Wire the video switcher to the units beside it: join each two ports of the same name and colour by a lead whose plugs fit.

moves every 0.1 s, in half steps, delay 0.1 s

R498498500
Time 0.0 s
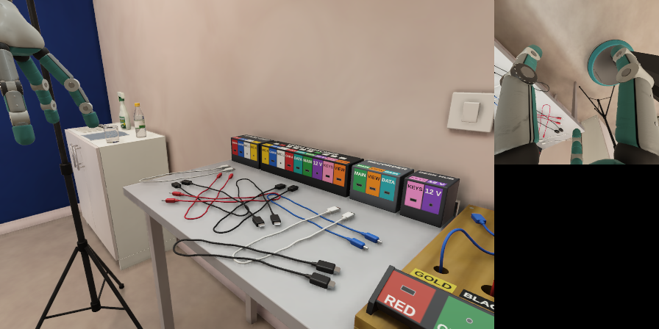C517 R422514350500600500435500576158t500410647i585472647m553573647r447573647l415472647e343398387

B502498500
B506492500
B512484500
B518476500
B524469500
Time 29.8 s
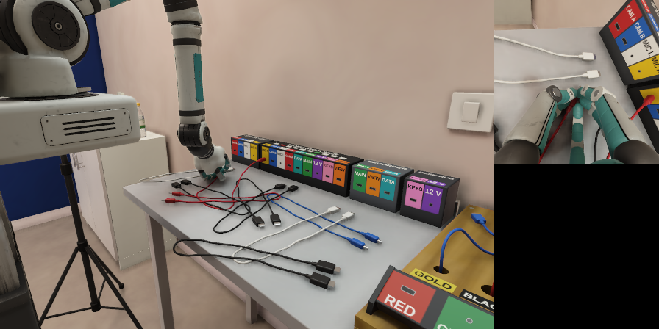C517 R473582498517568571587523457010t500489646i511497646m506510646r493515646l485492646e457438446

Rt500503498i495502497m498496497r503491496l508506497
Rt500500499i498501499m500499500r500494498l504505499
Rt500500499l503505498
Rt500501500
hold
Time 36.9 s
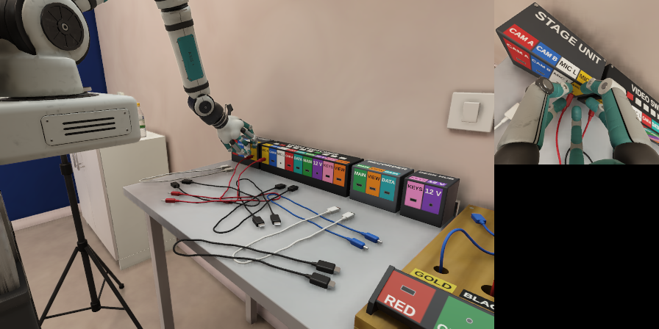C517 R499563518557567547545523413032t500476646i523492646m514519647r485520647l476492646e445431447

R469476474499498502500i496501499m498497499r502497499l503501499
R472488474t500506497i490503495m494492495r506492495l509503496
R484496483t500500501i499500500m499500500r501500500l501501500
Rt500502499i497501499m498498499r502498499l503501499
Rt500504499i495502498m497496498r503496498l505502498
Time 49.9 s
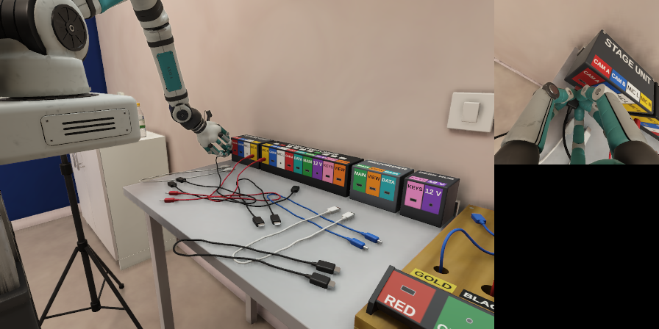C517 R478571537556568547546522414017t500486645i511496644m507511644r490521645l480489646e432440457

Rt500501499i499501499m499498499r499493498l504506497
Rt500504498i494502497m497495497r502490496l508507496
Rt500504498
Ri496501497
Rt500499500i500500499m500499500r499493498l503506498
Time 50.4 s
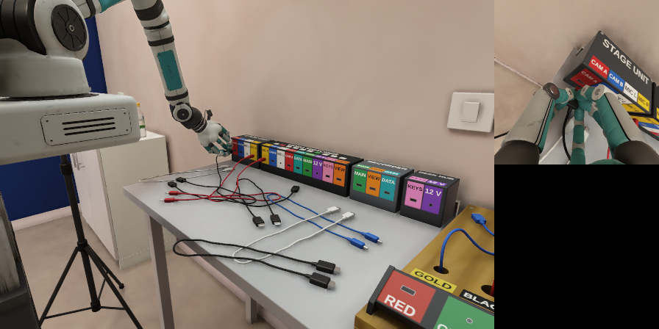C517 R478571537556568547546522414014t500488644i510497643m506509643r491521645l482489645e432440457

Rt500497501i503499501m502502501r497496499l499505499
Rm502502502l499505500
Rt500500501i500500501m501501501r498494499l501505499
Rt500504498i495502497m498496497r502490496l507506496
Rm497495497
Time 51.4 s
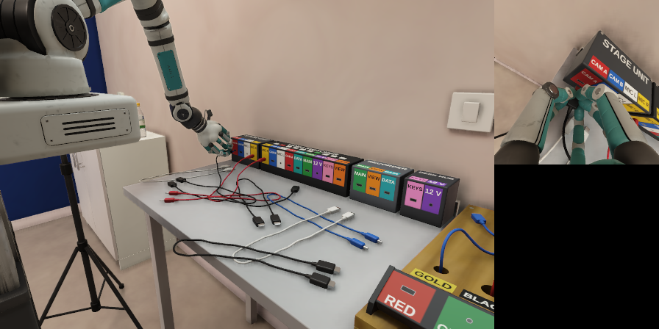C517 R478570537556568547546522414018t500485645i512496644m507510644r490521646l480489646e432439457

R472450488t500504498i495502497m497496497r502490496l507507496
R463432484
R454416484t500503498
R450410482t500499500i500501500m501500500r498494498l503506498
R446408481t500497501i503499501m502502501r496497499l500505499
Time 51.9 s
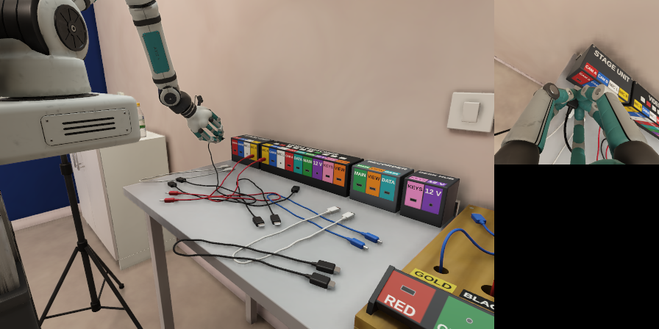C517 R467552534556568548546522414014t500488644i510497643m506510643r492520645l481489645e425424448

R446406481500502500500r496497499
R441428478t500499500i500499500m501499500r498494499l502505499
R432468473t500504498i494502497m497495497r502490496l508506496
R436520475i494502497m497495497
R450566482
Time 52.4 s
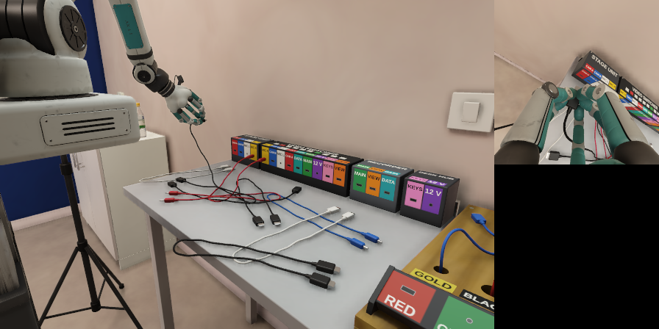C517 R451540528556568547546522414014t500488644i510497643m506510643r492520645l481489645e416415439

R469596486t500499500i501500500m501500500r498495499l503506498
R485604491t500497502i503499502m502502502r496497501l500505500
R510592499m502501501r496497500
R548574510t500500501i499500500m500499500r498495499l502506499
R578550521t500504498i494502497m497495497r502490496l507507496
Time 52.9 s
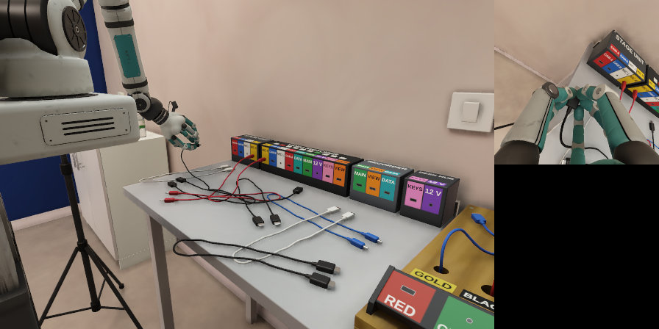C517 R451565528557568547545522414018t500485645i512496644m508511644r490521646l480489646e416430453

R596530527
R595514529
R587508527t500499500i501500500m501500500r499495498l502506498
R569506521t500497501i503499501m502502501r497497499l500506499
R552504515r496497500
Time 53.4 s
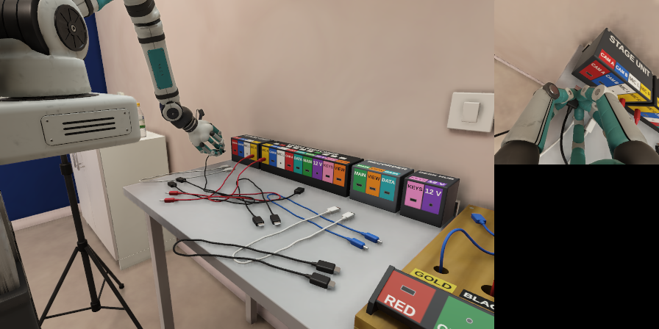C517 R472570535556568547545522414015t500487644i510497644m506510644r491520645l481489645e428437457

R531500507t500500501i500500499m501499500r498495499l502506499
R513498501t500504498i495502497m497495497r502490496l507507496
hold
hold
Rt500499501i500500501m500499500r499494499l502506499
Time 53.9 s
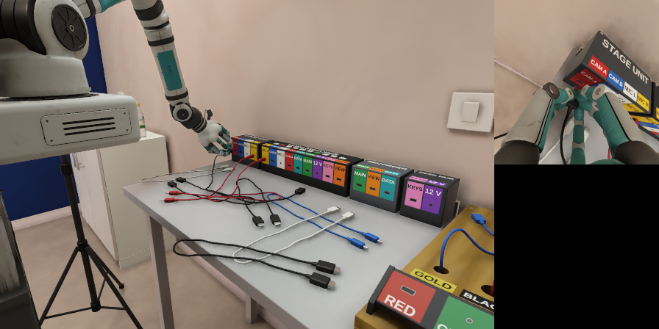C517 R478571537556568547546522414014t500488644i510497643m506510643r492520645l482489645e432440457

Rt500497502i503499502m502501501r496497500l500505500
hold
Rt500501499i499500499m500499499r499494498l503506498
Rt500504498i495502497m497495497r502490496l507507496
Rt500504498
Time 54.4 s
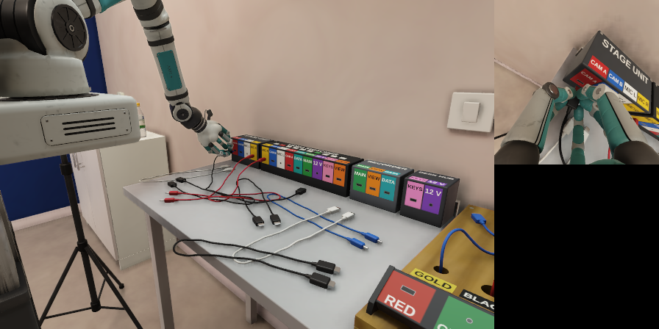C517 R478571537556568547546522414016t500487644i511497643m506510643r490521646l481489645e432440457

hold
Rt500498501i502499501m502502501r498496499l500505499
Rt500497501i503499501r497496499
Rm503502502
Rt500500499i499500499m500499500r499493498l503505498
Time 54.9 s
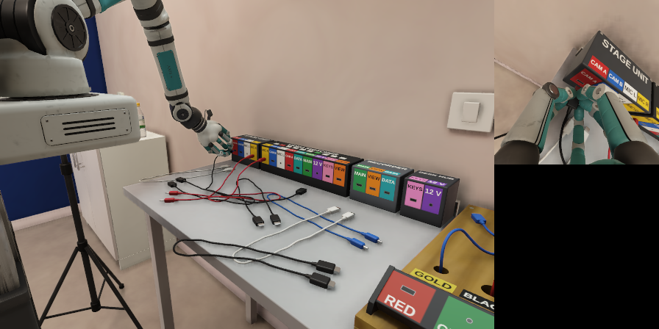C517 R478571537556568547546522414018t500485645i512496644m507511644r490521646l480489645e432440457

Rt500504498i494502497m497495497r502490496l508507496
hold
Ri496502498
Rt500498501i501500501m502501501r498495499l501505499
Ri503499502m503502502r497496500l499505500
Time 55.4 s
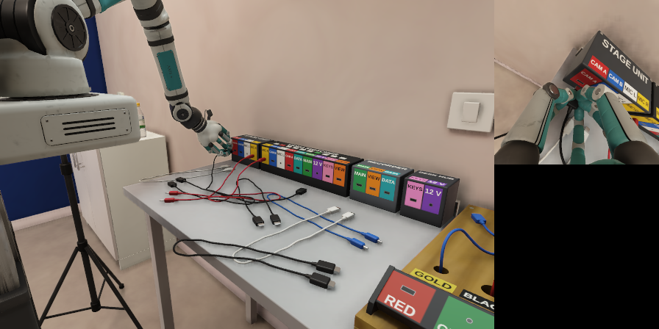C517 R478571537556568547546522414014t500488644i510497643m506509643r491521645l483489645e432440457

Rt500498501r497496499
Rt500501500i499500500m500499500r499493498l502506499
Rt500504498i495502497m497495497r502490496l507507496
hold
Rr502490496
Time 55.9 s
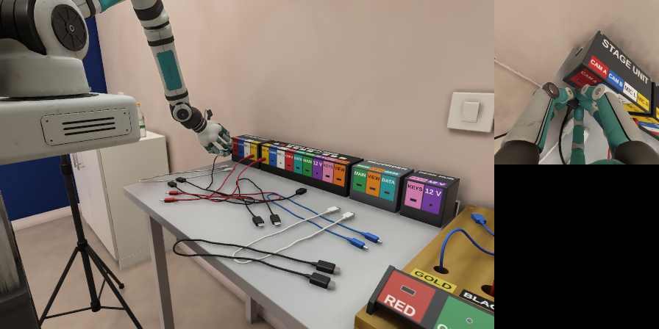C517 R478571537556568547546522414014t500488644i510497643m506509643r491521645l482489645e432440457

Rt500498501i501500501m501501501r498494499l501505499
Rt500497501i503499501m502502501r497496499l499505500
hold
Rt500501500i499501499m500499499r499494498l502506498
Rt500504498i494502497m497495497r502490496l507507496
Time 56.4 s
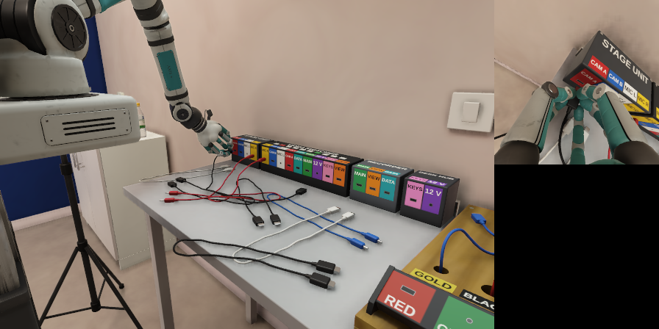C517 R478571537556568547546522414018t500486645i512496644m507511644r489521646l480489646e432440457

hold
Rr502490496
Rt500498501i501500501m502501501r498494499l501505499
Rt500497502i503499502m503503502r497496500l499505500
Rr497496499
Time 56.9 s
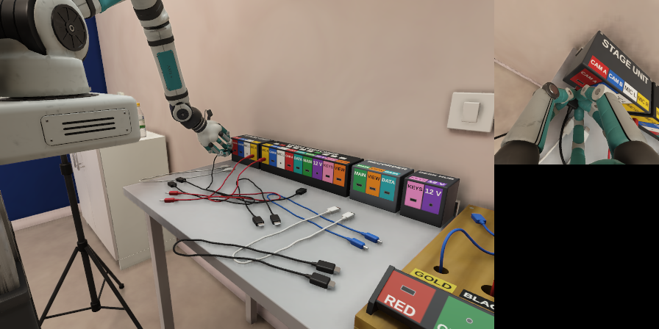C517 R478571537556568547546522414017t500486645i511496644m507510644r490521646l482489645e432440457

Rt500501500i499501500m500499500r499494498l502506499
Rt500504498i494502497m497495497r503490496l507507496
Rr503490496
Rt500503498r502490496
Rt500499501i501500500m501501501r498495499l501505499
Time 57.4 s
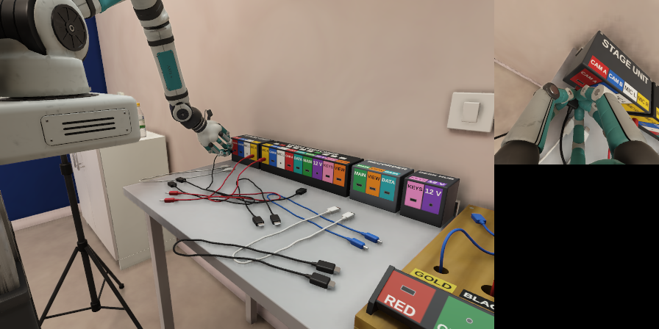C517 R478571537556568547546522414014t500488644i510497644m506509643r491520645l482489645e432440457

Rt500497501i503499501m502502502r497496499l499505500
hold
Rt500500499i499500499m500499499r499493498l502506498
Rt500504498i494502497m497495497r502490496l507507496
hold
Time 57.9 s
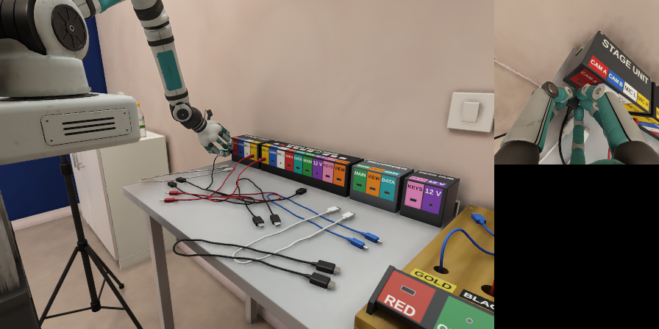C517 R478571537556568547546522414016t500486644i511496644m506510644r490521646l481490645e432440457

hold
R499498497502502501500t500499501i501500500m501500500r499494498l502505499
R502496504504506505500t500497501i503499501m503502501r497496499l499505500
R507496511508508507500
R510496511t500500499i500501500m501500500r499494498l501505499
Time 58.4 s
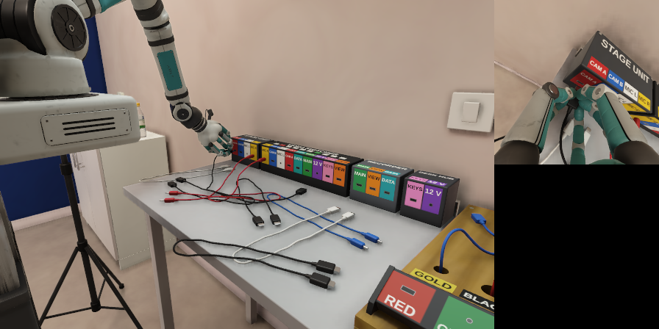C517 R478571538556568547543525413018t500486645i511496644m507510644r490521646l481489645e432440457

R509498505t500504498i495502497m497496497r502490496l507507496
R508496502
R504496500r502490496
R504498500t500499501i501500500m501500501r499494499l502505499
R506500501t500497502i503499502m503502502r497496500l499504500
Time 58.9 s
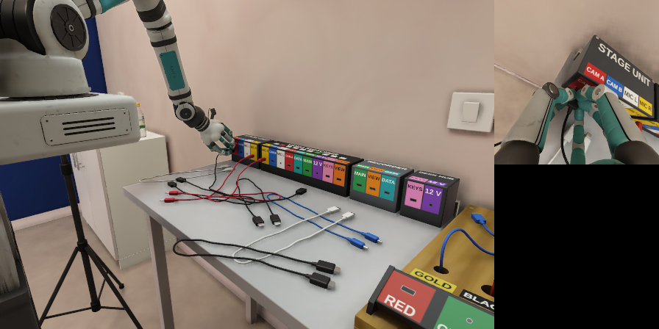C517 R480571540556568547541527413015t500488644i510497643m505509643r491521645l482489645e434441457

hold
Rt500499500i499500500m501500500r499494498l502505498
Rt500504497i494502496m497495497r503490495l508507495
Rt500504498l508506496
Rr503490496
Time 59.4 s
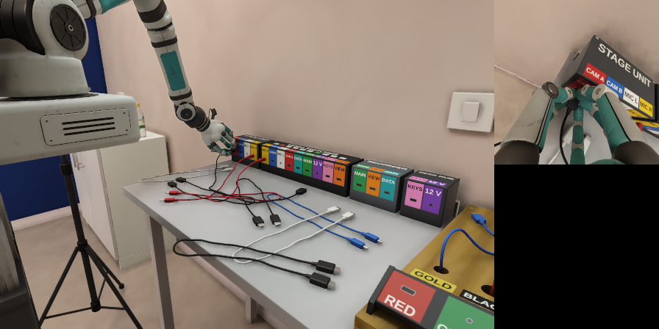C517 R481571540556568547541527413015t500488643i510497643m505509643r490521645l481490645e434441457

Rt500501500i499501499m500499500r501492498l505506498
Rt500497502i503499502m503503502r498496500l500505500
hold
Rt500499501i501500501m502501501r499495499l501505499
R503498499t500506496i491503495m495493495r505487494l511507494
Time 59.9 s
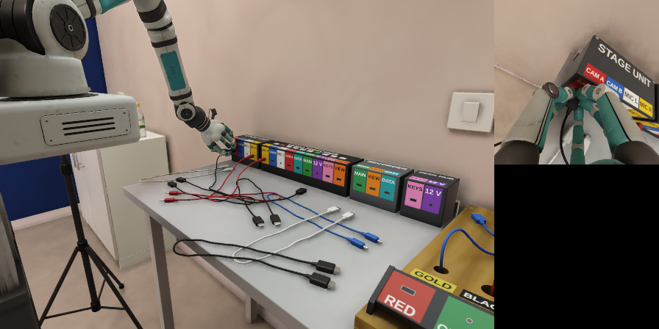C517 R481571540556568547541527413019t500485645i512496644m508511644r489522646l479490646e434441458

R504500500t500512492i483506488m490486489r510480488l520510488
Rt500511493m490486489r510479488
R507500504t500505497i491503494m495492495r505485493l512509493
R509500505t500506497i490503493m494491494r505485492l513511492
R512502507t500509494i485505489m491487490r509480488l517513488
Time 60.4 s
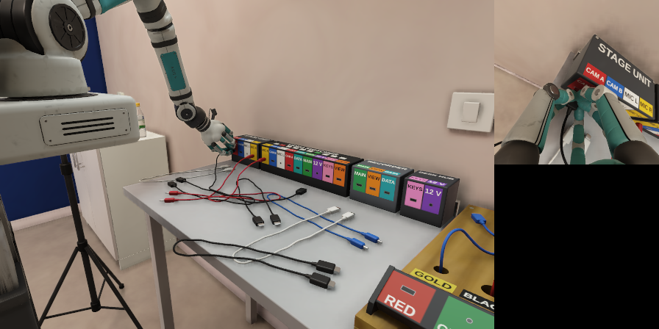C517 R481571540556568547541526413011t500490642i508497642m505508642r492519644l483489644e434442458

R513502510
R514502511t500509494i486505490m492489491r508480488l517512489
R516500512
Rm493489492
Rm493489492
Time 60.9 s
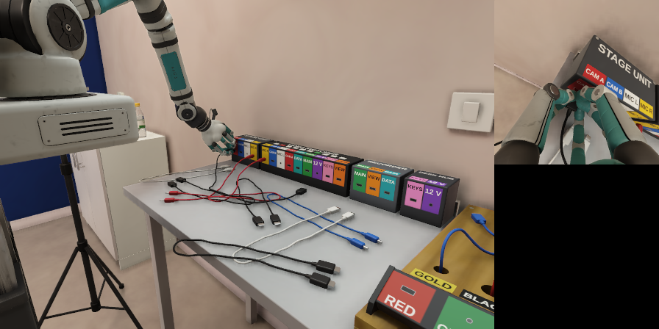C517 R481571540555569547541526413010t500490642i508497642m504507640r492519644l484489643e434442458

Ri485505489r508480488
hold
Rt500509494
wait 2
R509502508
hold
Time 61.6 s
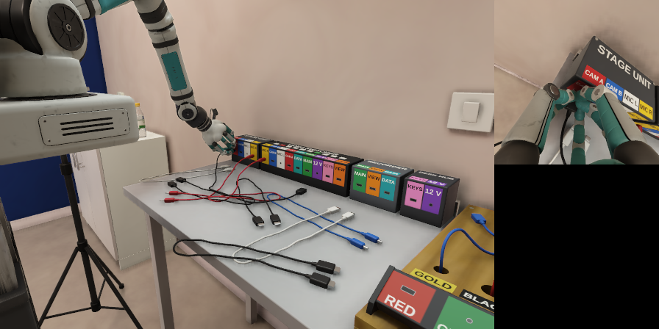C517 R482571540556569547541526413009t500490642i508497642m503506640r493519644l484489643e435442458

R514502508
R515502509
R516504512
R515506514
R513504517
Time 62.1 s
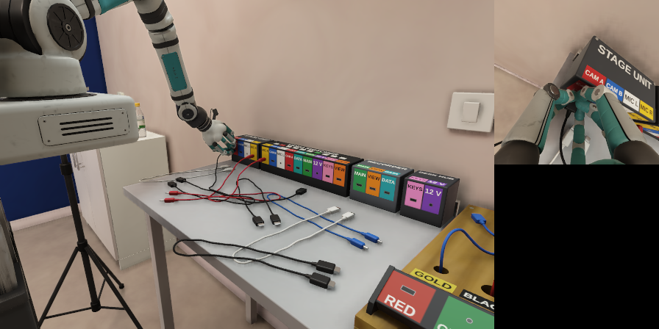C517 R482571541556569547541526413008t500490642i508497642m502506639r493519643l484489643e435443458

R512500514t500509494l517513488
R515496514
R516496512
R519500511
hold
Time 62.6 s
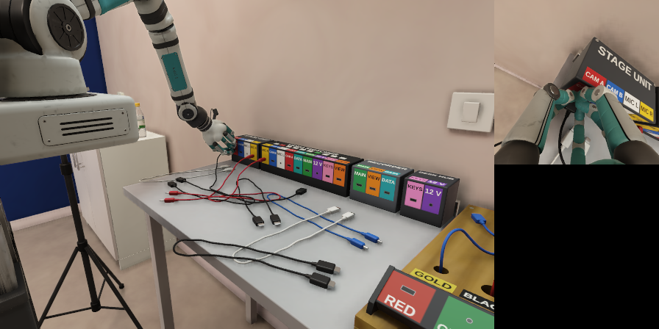C517 R482571541556569547541526413008t500491642i507498642m502506639r493519643l484489643e435443458

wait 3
Rt500508495i487505490r507481489l517512489
R516502508t500502498i495503496m499496499r502488495l509509495
R514502504t500496502i504500502m503503505r497495500l500506500
R519500504t500494503i507499503m504506506r495498501l497505501
R520498505t500495502
